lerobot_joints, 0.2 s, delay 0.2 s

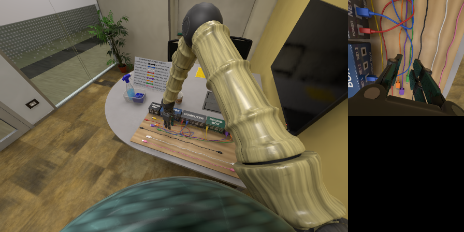R joints 115 -6 12 97 -24 -20 -17, 724 -63 103, 0 0 -100, -76 65 0, 29. Torso joints 791. Camera 127 -11 887, 65 -10 -75, -15 -99 0
{"j1.pos": 115.0, "j2.pos": -6.1, "j3.pos": 11.7, "j4.pos": 96.7, "j5.pos": -23.8, "j6.pos": -20.2, "j7.pos": -16.5, "grip.pos": 26, "t1.pos": 791.0}

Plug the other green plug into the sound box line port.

{"j1.pos": 109.6, "j2.pos": -9.3, "j3.pos": 14.9, "j4.pos": 88.7, "j5.pos": -28.2, "j6.pos": -23.2, "j7.pos": -20.0, "grip.pos": 26, "t1.pos": 791.0}
